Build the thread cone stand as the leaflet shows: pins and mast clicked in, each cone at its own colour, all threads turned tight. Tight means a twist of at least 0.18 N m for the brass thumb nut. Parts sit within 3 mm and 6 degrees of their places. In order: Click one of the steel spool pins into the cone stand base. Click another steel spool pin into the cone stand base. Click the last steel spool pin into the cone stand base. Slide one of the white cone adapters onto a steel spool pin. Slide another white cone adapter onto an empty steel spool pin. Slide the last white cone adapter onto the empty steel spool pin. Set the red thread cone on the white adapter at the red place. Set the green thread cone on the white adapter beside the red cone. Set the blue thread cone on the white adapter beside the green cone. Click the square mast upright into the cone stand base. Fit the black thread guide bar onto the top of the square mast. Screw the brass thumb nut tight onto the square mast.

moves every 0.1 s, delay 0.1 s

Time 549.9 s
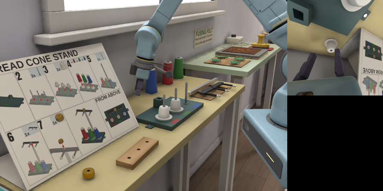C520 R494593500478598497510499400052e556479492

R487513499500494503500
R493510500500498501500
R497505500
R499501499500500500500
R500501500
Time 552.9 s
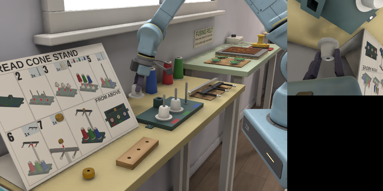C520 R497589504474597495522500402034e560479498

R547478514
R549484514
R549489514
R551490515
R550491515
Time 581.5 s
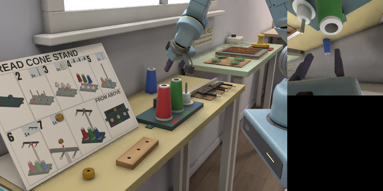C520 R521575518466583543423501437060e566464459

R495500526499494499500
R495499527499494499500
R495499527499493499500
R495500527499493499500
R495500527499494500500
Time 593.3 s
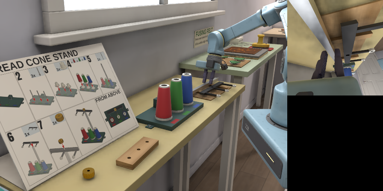C520 R574609580479594472581500441020e639523546

R499503499
hold
R500500500500500500480
hold
hold
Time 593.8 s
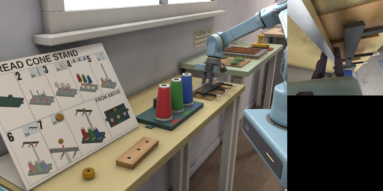C520 R574611580479594472581501441019e639524546

hold
hold
hold
hold
hold
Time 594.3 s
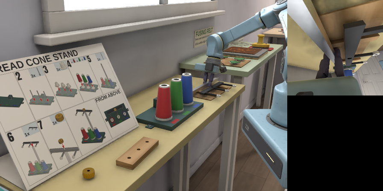C520 R574611580479594472581501441013e639524546

R500494500
R500487499501500500500
R495478494504500497500e499480493
R489472488508500494500
R483470481512499492500
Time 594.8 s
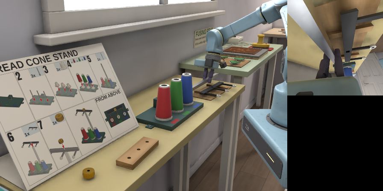C520 R572604578482596477580501441013e639520545

R481472477514499490500
R480472476515499490500
R479472476515499490500
R480472476515500489500e464459476
R479472477515500489500e463463474
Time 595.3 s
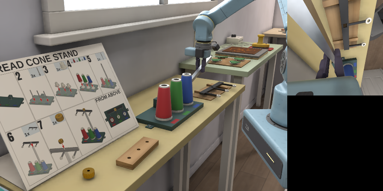C520 R561588566500600504582502442013e625494534

R479471477515499489500e462466471
R480471476515499490500e463470469
R480471476515500490500e463473469
R479471475515500489500e463478470
R478474475516500489500e462484471
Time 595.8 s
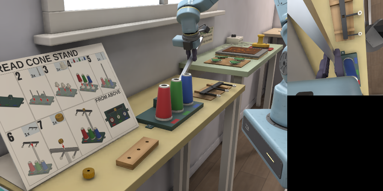C520 R550573552520592532582502443013e604477518

R477477474516500489500e463489474
R476479472515499489500
R475482471515499489500
R474485471515500490500
R473488470515500490500
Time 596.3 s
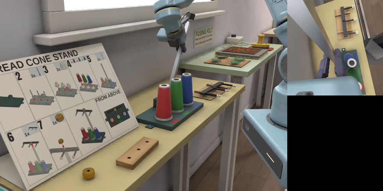C520 R537561537537573558583502445013e583471504

R473489469515499489500
R473489468515499489500
R472489467515500489500e456514474
R473491469514500490500e459515474
R481498478511500493500
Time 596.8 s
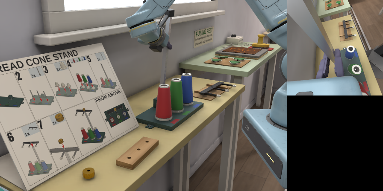C520 R522555520548545575584501446013e560476490

R490505487506500496500
R496506495502500498500
R498502498501500499500
hold
R500501500
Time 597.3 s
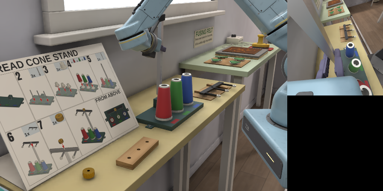C520 R518556514550535579584501446013e549480484

hold
hold
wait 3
R499502499500500499500
R499505499499500499500
R499507499
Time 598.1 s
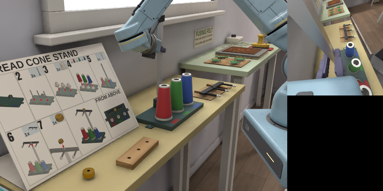C520 R517557514551535579584500446013e549481484

R500506500
R500505500
R500504500
R500505500
R499506500
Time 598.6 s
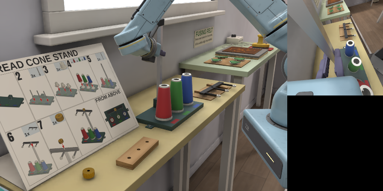C520 R517560514551535579584499446013e547483485

hold
hold
hold
R500505500
R500510500
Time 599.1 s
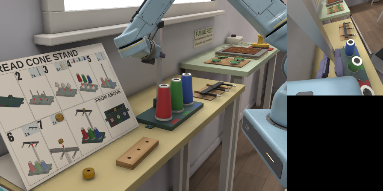C520 R517562514551535579584499446013e546484485

R500512500
R500512500
R500512500e495509507
R500511500
R500512500
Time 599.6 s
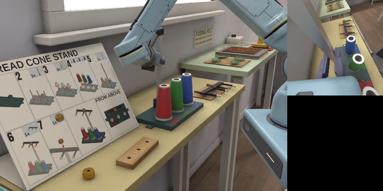C520 R517567514551535579584500446013e544487487

R499514500
R499514500
R499511501
hold
R499510501498499499500
hold
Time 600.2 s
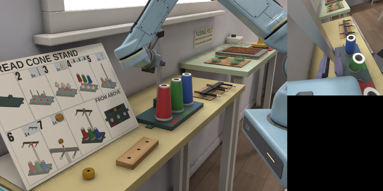C520 R517569514551534579584501446013e542489488

hold
R500506501
R500502501
R500499500
R499498500
R499497500
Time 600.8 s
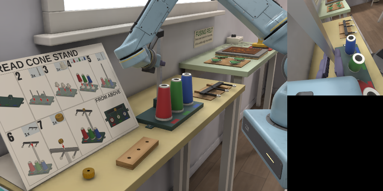C520 R517569514551534579584499446013e543489487

hold
hold
R500498500499500500510
R500499500499500500511
R499500501
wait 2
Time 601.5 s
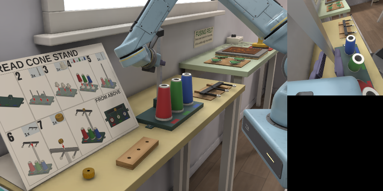C520 R518568514551535579584499446024e543488487

R498500498
R497498494
R495496489
R496495484500500501500
R503496476497500503500e505494497
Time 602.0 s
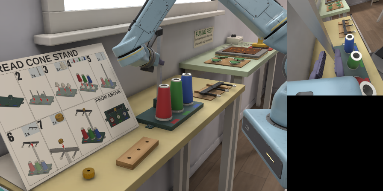C520 R516567512551535579584499446024e542488486

R514497469493500505503e512489503
R526501471490501507500e521485510
R535505477487501509500e529483519
R540509494486501510500e537484528
R540511511486501510500
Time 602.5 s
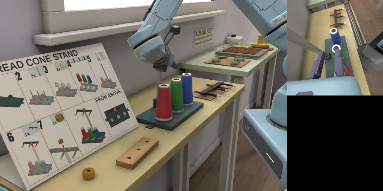C520 R526567497546551572584500446027e551481489

R540514524485501510500e548481522
R538514530486501509504e549477510
R535514531487501509500e547482509
R533515534487501509505e548489516
R530515537487501509500
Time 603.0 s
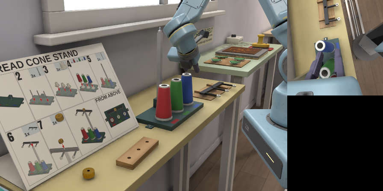C520 R547574510536575555583501445031e576471499

R527516538486501510500
R524517540486501510500
R523519542487501510500e544510527
R520519542487501509500e543516530
R519519543487501509500e543520529
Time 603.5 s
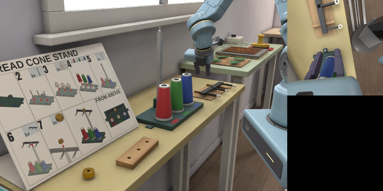C520 R562585533520593530582501442032e601472512

R518518542487501509500e542524528
R518518542487500509500e543528528
R518518542488500510500e542532528
R517519539488501509500e539536526
R512520527492501506500
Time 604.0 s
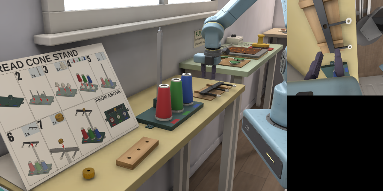C520 R573595557503600506581501441032e624486528

R505519512496500503500
R501512503
R500506501
R500502501
hold
